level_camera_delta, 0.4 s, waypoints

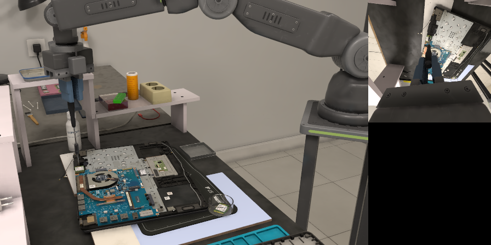R -257 268 863, 0 100 0, 72 0 70, 13. Camera 477, 0 36 93, 100 0 0

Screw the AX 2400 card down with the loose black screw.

R497507498500586500494
